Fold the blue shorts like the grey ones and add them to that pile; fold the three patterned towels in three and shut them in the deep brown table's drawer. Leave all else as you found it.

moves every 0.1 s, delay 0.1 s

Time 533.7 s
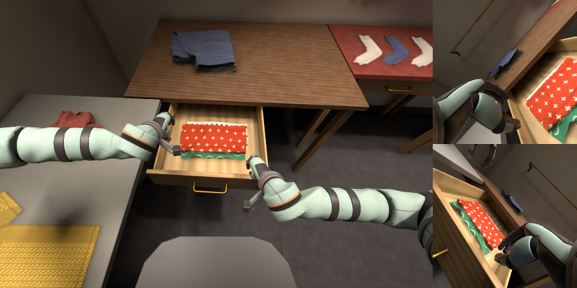C558 R527638309495596527481473594008t513530604i517550605m503552605e607593268 L461620339501596527494527404042t512488604i518433605m503433605e389565285 E500549

R503513477503494500500t500502500i500497500m500496500 L496481496502500500500t500502500i500498500m500498500
R502515486502495500500m500496501e504500494 L497482497502500499500m500499500
R501517494502497501500t500498503i500500502e501501498 L497484497502500500500t500502500i500498500m500498500
R500520497503499501500t500501501i500497501m500496501e498505496 L497485497503500500500
R500522498503500501500t500504500i500495500m500495500e496507495 L498485497503500500500t500502500
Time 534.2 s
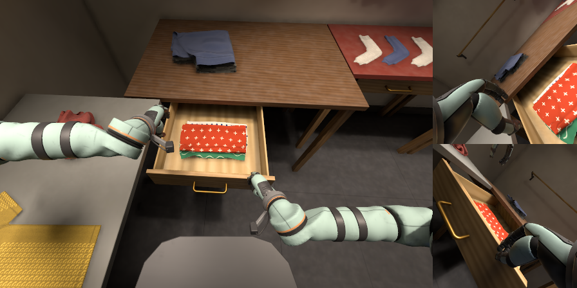C558 R528647301491595531473468591001t513533605i518546606m503547606e611594262 L459610337502595530494530405046t512490604i518431605m503431605e385560283 E500549

R500522499503500501500t500505499i500496499m500498499e495508496 L498487496502500500500i500499500m500499500
R501521499503500501500t501515495i499490496m500496498e495508496 L498490497502500500500m500499500
R501516499t502518492i499488494m500496497 L499493499
R500512500501500500500t501509497i499494498m500498500 L500495499501500500500
R500506500t501502499i500497499m500500501 L500497499
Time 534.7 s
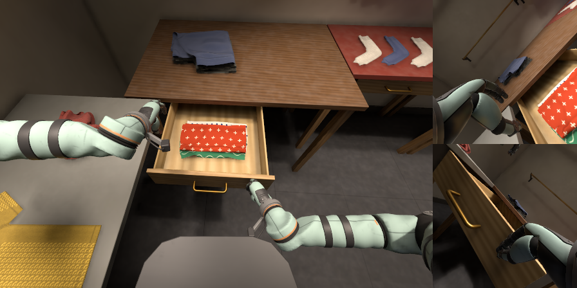C558 R528658301490593536474463589000t512539604i518542605m503543604e609598259 L458605337502594534494534406049t512492604i518430605m503430605e384558282 E500549

Ri499498499
Ri500497499m500500499
hold
Rt501503499
R500499503501500501500
R500499507502501501500
R501500512503501501500
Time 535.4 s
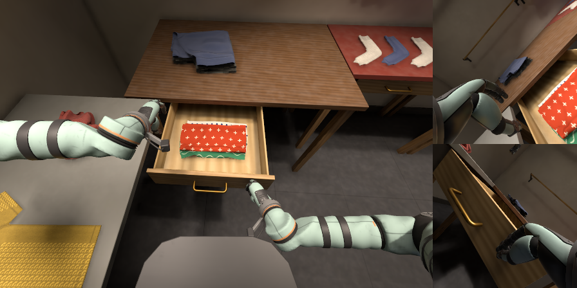C558 R528659302489592537474462589000t512537604i518544606m503543604e608599259 L458605337502594534494534406049t512492604i518430605m503430605e384558282 E500549

R502501516503501501500
R502501518503502501500
R501500519503502501500e495499510
R501500518502501500500
R502500518502502500500
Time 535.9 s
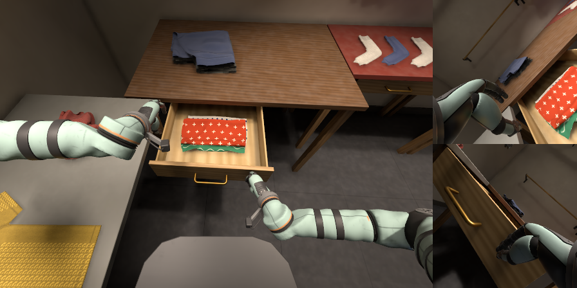C558 R529660311489590542477456587000t512537604i518544606m503543604e606599261 L458605337502594534494534406049t512492604i518430605m503430605e384558282 E500549

R502500518502502501500
R501500518502502501500
R501500518502502500500
R502499518502502500500e494498510
R501499518502501501500
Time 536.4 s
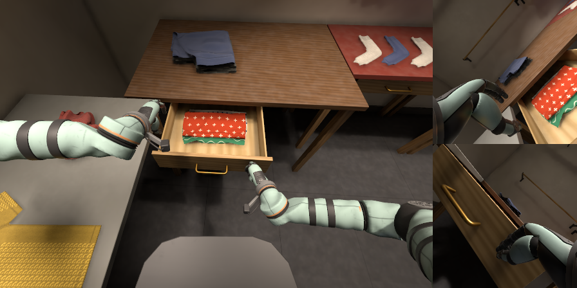C558 R529661322490588546480453586000t512537604i518544606m503543604e603600265 L458605337502594534494534406049t512492604i518430605m503430605e384558282 E500549

R501500517502501501500
R502500517502502500500
R502500518502502500500
R501499518502502501500
R501499518502502501500e493499509
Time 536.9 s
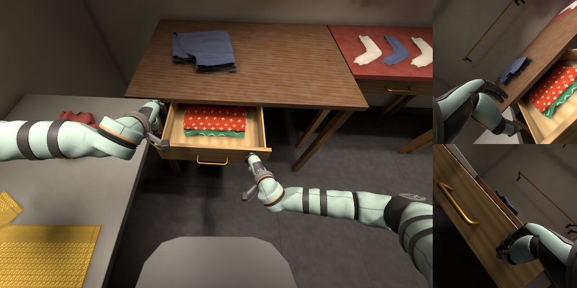C558 R530662332491586550483449585000t512537604i518544606m503543604e600600269 L458605337502594534494534406049t512492604i518430605m503430605e384558282 E500549

R502500518502502500500e492498510
R502500518502502500500e492500509
R501499518502501500500
R502500518502501500500
R502500518502502501500
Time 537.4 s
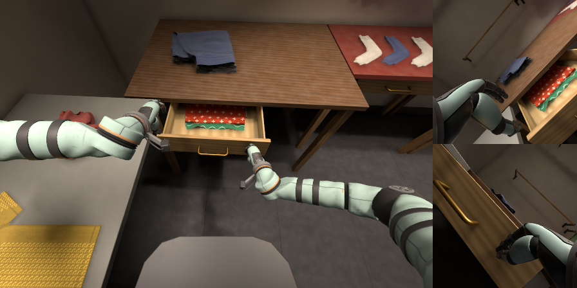C558 R531662342492584553486446583000t512537604i518544606m503543604e596599273 L458605336502594534494534406049t512492604i518430605m503430605e384558282 E500549

R501499517502502501500
R501499518502502500500
R501500518
R502500515501501500500e490498509
R501499513502501500500e491498508
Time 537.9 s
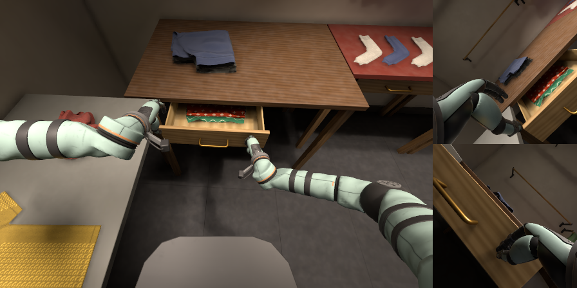C558 R531663353493582557489443582000t512537604i518544606m503543604e591600276 L458605336502594534494534406049t512492604i518430605m503430605e384558282 E500549

R501499510e492499506
R501499507501501501500
hold
hold
hold
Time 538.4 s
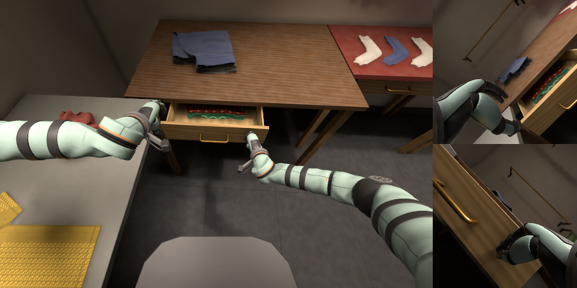C558 R532663358493581559491441580000t512537604i518544606m503543604e588600278 L458605336502594534494534406049t512492604i518430605m503430605e384558282 E500549

hold
R500498498 B501500500
R500498497 B502500500
R500499496 B504500500
R500499494 B505500500
R500499493 B506500500
R500499492 B507500500
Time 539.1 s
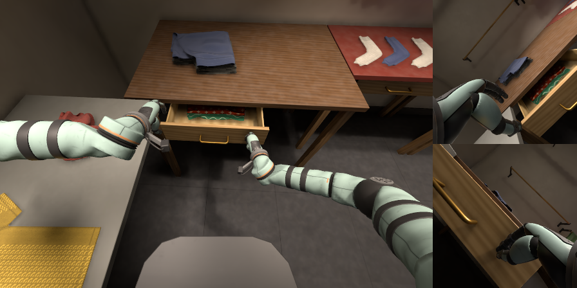C558 R532663356493581559491441580000t512537604i518544606m503543604e589600277 L458605336502594534494534406049t512492604i518430605m503430605e384558282 E500549

R500499491 B508500499
R500499490 B509500499
R500498489 B510500500
R500498489 B511500500
R500499488 B512500499
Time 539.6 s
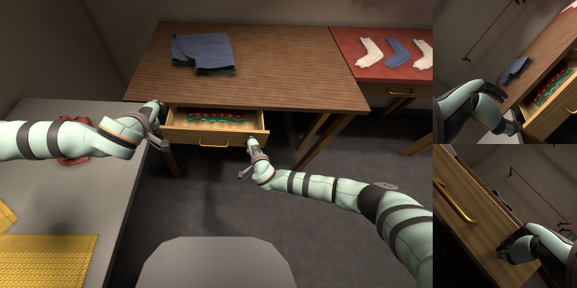C558 R531663351493581559491441580000t512537604i518544606m503543604e591601275 L458605336502594534494534406049t512492604i518430605m503430605e384558282 E500549

R499499487e504500497 B513500499
R499499486 B514500500
R500499485 B515500500
R500499484 B515500499
R499499484 B515500499
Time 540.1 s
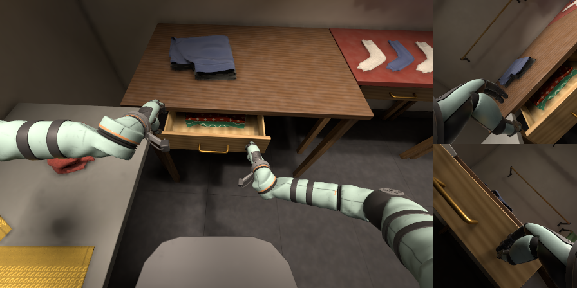C558 R531663344493581559491441580000t512537604i518544606m503543604e593602271 L458605336502594534494534406049t512492604i518430605m503430605e384558282 E500549

R500498483 B516500499
R500498483 B516500499
R499499484500499500500 B516500500
R499499483e504501495 B517500500
R500499483e503501495 B517500499
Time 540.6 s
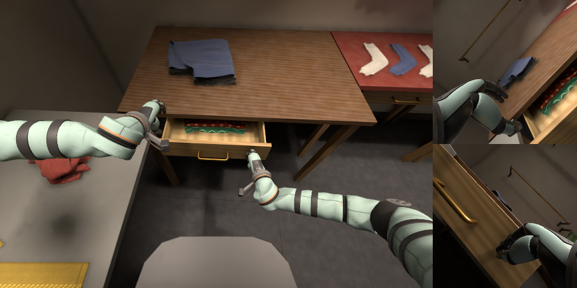C558 R531663335493581558491441580000t512537604i518544606m503543604e596604266 L458605336502594534494534406049t512492604i518430605m503430605e384558282 E500549

R500499484e503502493 B517500499
R499499483e503503492 B516500499
R499499483 B516500499
R500498483 B516499499
R500499484 B516499500
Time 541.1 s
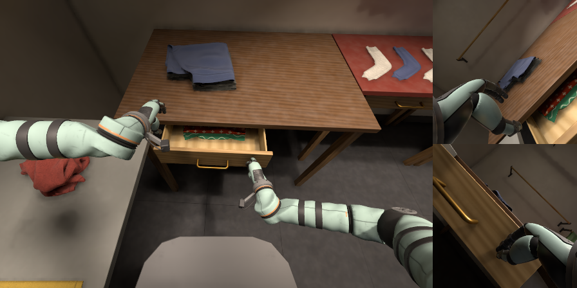C558 R531663326493581558491441580000t512537604i518544606m503543604e598605262 L458605336502594534494534406049t512492604i518430605m503430605e384558282 E500549

R500499485 B515500500
R500499485 B514500499
R499498485 B514500499
R499498486 B514500500
R500499488e501500497 B513500500
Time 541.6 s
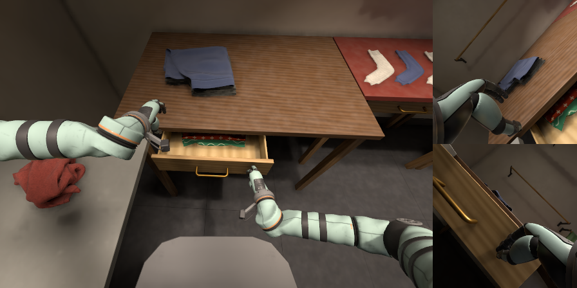C558 R530663318493581558491441580000t512537604i518544606m503543604e600607256 L458605336502594534494534406049t512492604i518430605m503430605e384558282 E500549

R500500488 B511500499
R500499488 B510500499
R500498489 B510500500
R500498491 B509500500
R500499493 B508500500
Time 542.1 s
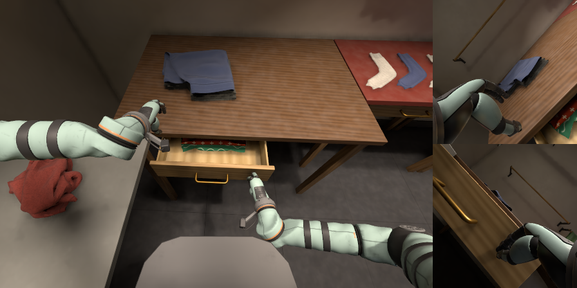C558 R530663312493581558491441580000t512537604i518544606m503543604e601607253 L458605336502594534494534406049t512492604i518430605m503430605e384558282 E500549

R500499493 B506500500
R499499494 B505500499
R500498495 B504500499
R500499496 B503500500
R500499498
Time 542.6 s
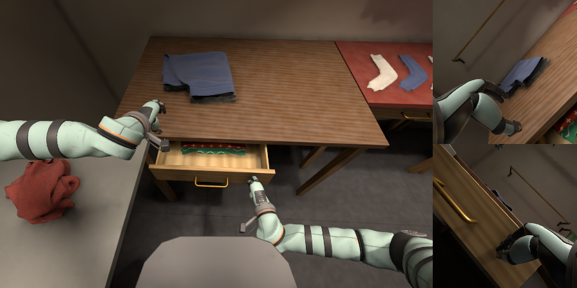C558 R530663308493581558491441580000t512537604i518544606m503543604e601608251 L458605336502594534494534406049t512492604i518430605m503430605e384558282 E500549

hold
hold
R500499502501500500500
R501500506502500500500
R501500511504500500500
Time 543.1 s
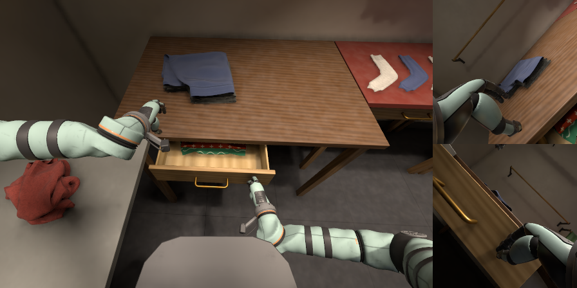C558 R530663309493581559491441580000t512537604i518544606m503543604e601608251 L458605337502594534494534406049t512492604i518430605m503430605e384558282 E500549

R501501515505500501500
R501501516505500501500
R501501515505499501500
R501501514505499500500
R502501515505500500500
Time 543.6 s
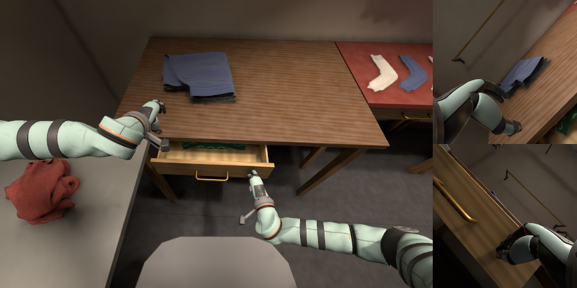C558 R530664316491575566491434574000t512537604i518544606m503543604e599609254 L458605337502594534494534406049t512492604i518430605m503430605e384558282 E500549

R502501516505500501500e493500510
R501501515505500501500e492500511
R501501515505500500500
R501501515504500500500
R501501515504500501500
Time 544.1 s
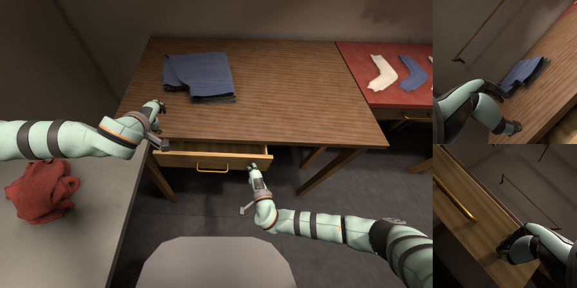C558 R531665325491568573491427567000t512537604i518544606m503543604e595609258 L458605337502594534494534406049t512492604i518430605m503430605e384558282 E500549

R501501516504500501500
R501501516504500500500
R501501515504500500500
R501501515503500501500
R501500515503500501500
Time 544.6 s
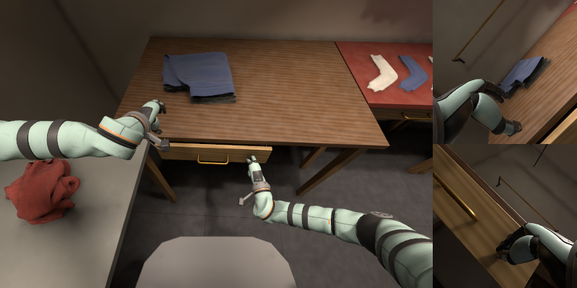C558 R531666334490562578492421561000t512537604i518544606m503543604e590611261 L458605337502594534494534406049t512492604i518430605m503430605e384558282 E500549

R501500515503500500500
R501500515502500500500
R501499514
R501498512501500500500
R501499509
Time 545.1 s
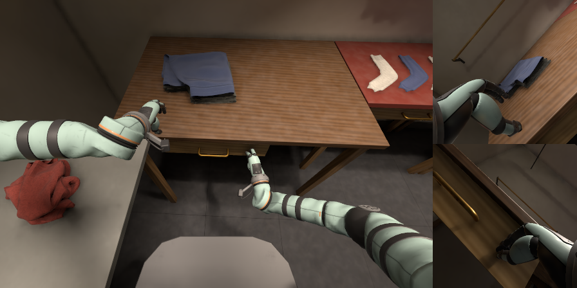C558 R532667343490558581492419558000t512537604i518544606m503543604e585611265 L458605337502594534494534406049t512492604i518430605m503430605e384558282 E500549

R501499506
R500498503
R500498501
hold
hold
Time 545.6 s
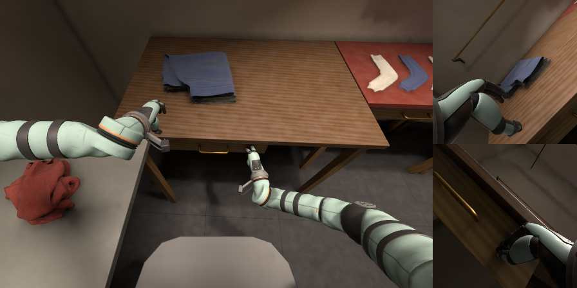C558 R532667346490558581492418557000t512537604i518544606m503542604e583611267 L458605336502594534494534406049t512492604i518430605m503430605e384558282 E500549

R500499500
R500499501
R501499503
R501499505
R501499505
R500498504
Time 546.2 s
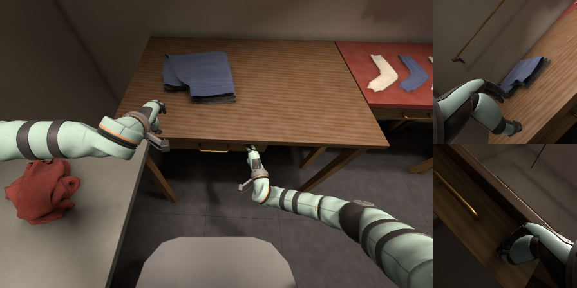C558 R532667348490557581492418557000t512537604i518544606m503543604e582610267 L458605336502594534494534406049t512492604i518430605m503430605e384558282 E500549

R500498504
R500498504
R500499503m500501501
R500499503e497498506
Ri500498499
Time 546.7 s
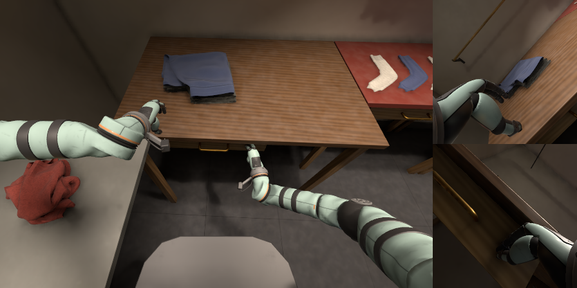C558 R532667350490557581493418557000t512536604i518543606m503541603e581610269 L458605337502594534494534406049t512492604i518430605m503430605e384558282 E500549

hold
R501500503
hold
R500500502 Li500499500
R500500497
R500499491t500503499 L500498500t500501500m500499500
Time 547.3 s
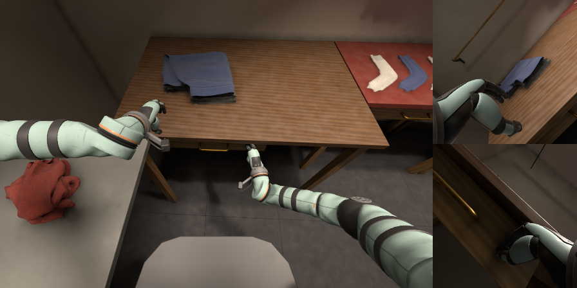C558 R532667350490557581493418557000t512536604i519543605m503541603e581610270 L458605337502594534494534406049t512492604i518430605m503430605e384558282 E500549

R499497482499500500500t500501499i500499500m500502501 L500496498i500499500
R499496476498500500500t500497499i500502500m500503500 Lt500502500i500498500m500498500
R501496477497500500500t500490500i500509500m500508500 L501496497t500502500m500498500
R501496481497499500500t500495501i500504500m500503501 L501496498t500502500i500498500m500498500
R501496484497499500500t500491501i499508500m500507501 Lt500503500i500498500m500497500
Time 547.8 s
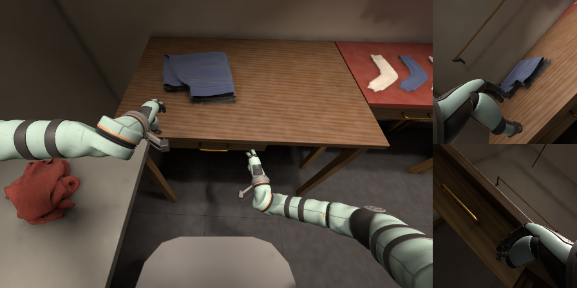C558 R532666339490561579492420560003t512532604i519547605m503547604e587610264 L458604336502594534494534406053t512493604i518428605m503428605e384557282 E500549

R501495485497500500500t500496500i499504500m500504500 L500497500m500498500
R501494486497500499500t500491500i499508500m500509500e510496497 L500497499t501503500i500497500m500497500
R502493487497500499500t501499500i500501500m500502500e510495498 L500497498
R501493487496500500500t501495500i500505500m500506500e510496497 L500497498t500503500i500497500m500497500
R501493487496500500500t501498500i500502500m500502500 L500497499
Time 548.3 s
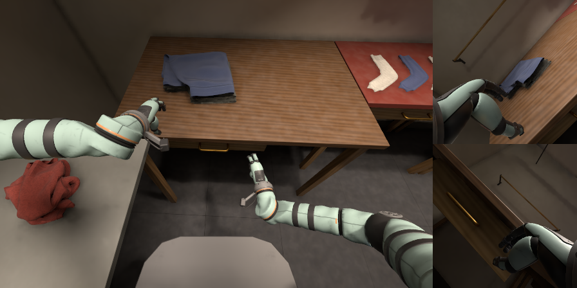C558 R533664331491566575491425565018t512524604i518554606m503554605e594609261 L458603336502594534494534406059t513497604i518424605m503424605e383557282 E500549

R502492488496500500500t500492500i500508500m500508500 L500497499t500503500i499497500m500497500
R502491488496500499500t500498500i500502500m500502500 L500496499
R502490488496500499500t500493500i500506500m500506500 L500496498t500503500i500497500m500497500
R501488488495500500500t500498500i500501500m500501500 L500497498i500498500
R502485489495500499500t500493500i500507500m500507500 L500497499t500503500i500497500m500497500
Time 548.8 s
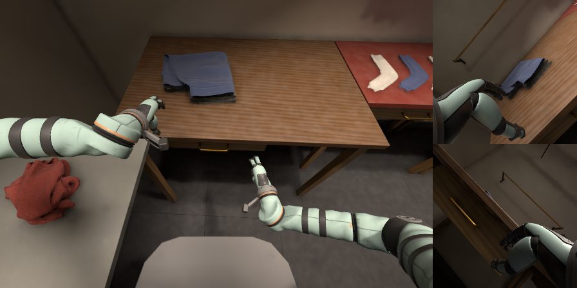C558 R533659325491572569491431572031t513518604i518561606m503561605e600606258 L458602336502594534494534406067t513500604i518421605m503421605e383556282 E500549

R502483489495500499500t500498500i500502500m500502500 L500496499
R502482489494500500500t500493500i500507500m500507500e512490501 L500496498t500503500i500498500m500498500
R502480490494500499500t500498500i500501500m500501500 L501496498i500498500m500498500
R502478490494500499500t500493500i500506500m500506500 Lt500503500i500498500m500498500
R502478490495500499500t500498500i500501500m500501500 L500497499i500498500m500497500
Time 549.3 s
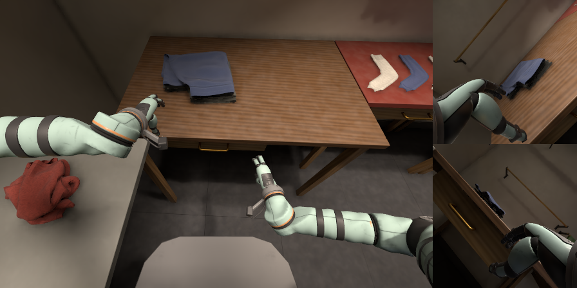C558 R534650318492580560490440579042t512512604i518567606m503567605e607601257 L458601335502594534494534406074t512504604i518417605m503417605e383555282 E500549

R502479491496500499500t500493500i500507500m500507500 L500496498t500502500
R502481493496500500500t500498500i500502500m500502500 Li500499500
R501484495497500500500t500493500i500507500m500507500e505492503 L500497499i500499500
R501489496498500500500t500490500i500510500m500510500
R500494498t500487500i500511500m500514500
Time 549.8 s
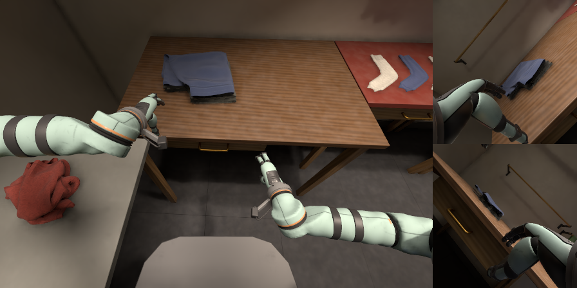C558 R535641315493584553489446584056t512505604i518574606m503574605e612597256 L458600335502594534494534406079t512507604i518414605m503415605e383555282 E500549

Ri500510500
hold
hold
hold
B493500500
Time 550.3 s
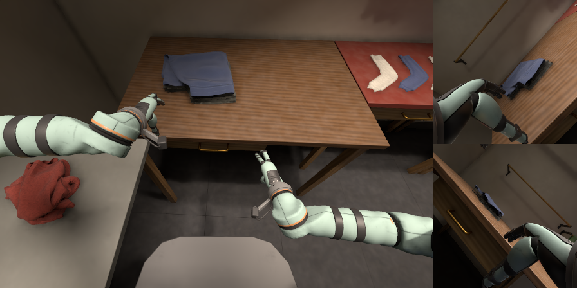C558 R535640314493585553489447584079t512493604i518584606m503586605e612596256 L458600335502594534494534406079t512507604i518414605m503415605e383555282 E500549

B482500500
B470500500
B458500499
B449499499
B442499500
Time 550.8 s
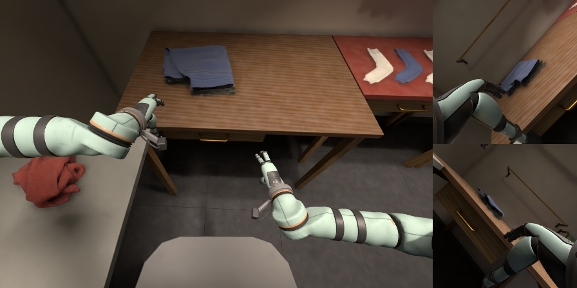C558 R535640313493585553489447584079t512493604i518584606m503586605e612596258 L458600334502594534494534406079t512507604i518414605m503415605e383555283 E500549

B439500500
B438500499
B440499499
B445499499
B452500500
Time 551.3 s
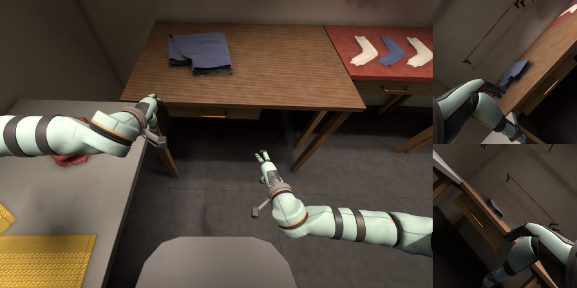C558 R535640315493584553489446584079t512493604i518584606m503586605e612596260 L458600336502594534494534406079t512507604i518414605m503415605e383555285 E500549

B462500500
B474500500
B487500500
hold
hold
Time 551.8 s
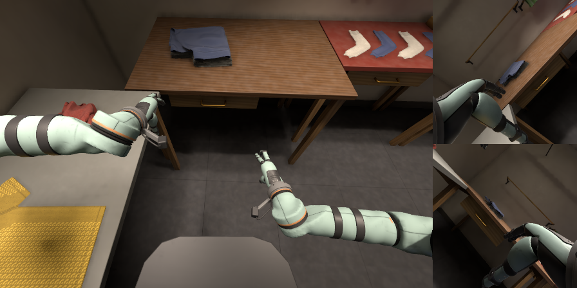C558 R535640316493584553489446584079t512493604i518584606m503586605e612596258 L458600336502594535494535406079t512507604i518414605m503415605e383555284 E500549

hold
hold
hold
hold
hold
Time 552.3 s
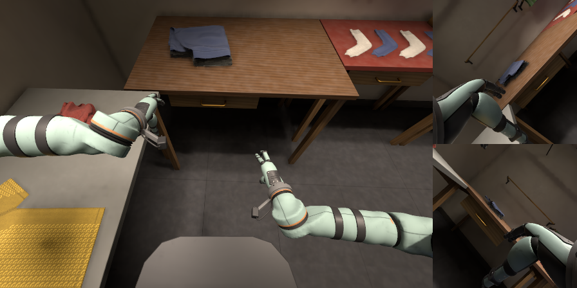C558 R535640315493584553489446584079t512493604i518584606m503586605e612596257 L458600335502594534494534406079t512507604i518414605m503415605e383555282 E500549

R500499500
hold
hold
hold
hold
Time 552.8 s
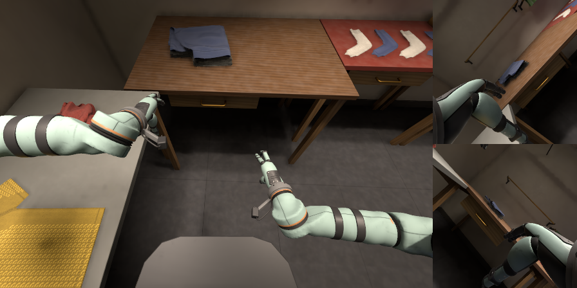C558 R535640314493585553489447584079t512493604i518584606m503586605e612596256 L458600335502594534494534406079t512507604i518414605m503415605e383555282 E500549

hold
hold
hold
hold
hold
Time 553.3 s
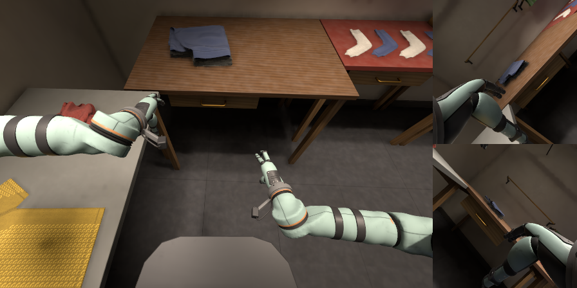C558 R535640314493585553489447584079t512493604i518584606m503586605e612596256 L458600335502594534494534406079t512507604i518414605m503415605e383555282 E500549

hold
hold
hold
hold
hold
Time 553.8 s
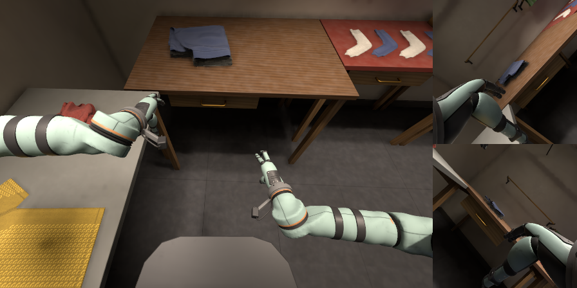C558 R535640314493585553489447584079t512493604i518584606m503586605e612596256 L458600335502594534494534406079t512507604i518414605m503415605e383555282 E500549

done
